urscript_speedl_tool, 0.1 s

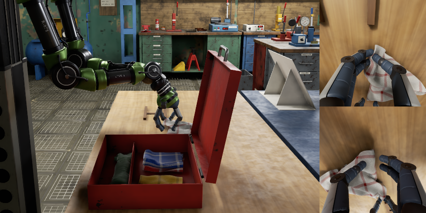R 32 500 1481, 0 100 0, -99 0 15, 30, tips 0 -24 146, 12 23 146, -12 23 147. L 35 520 1655, 0 100 0, 100 0 -3, 0, tips 0 7 145, 12 -6 147, -12 -4 147. Base. Camera 545, 0 27 96, 100 0 0

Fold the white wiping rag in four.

speedl(in_tool([-0.001, 0.000, 0.049, 0.00, 0.00, 0.00]), a=5) # right
rq_move(195) # right
set_thumb([0.000, 0.000, 0.000]) # right
set_index([0.000, 0.000, 0.000]) # right
set_middle([0.000, 0.000, 0.000]) # right
speedl(in_tool([0.000, 0.000, 0.000, 0.00, 0.00, 0.00]), a=5) # left
rq_move(255) # left
set_thumb([0.000, 0.000, 0.000]) # left
set_index([0.000, 0.000, 0.000]) # left
set_middle([0.000, 0.000, 0.000]) # left
set_base([0.000, 0.000, 0.00])
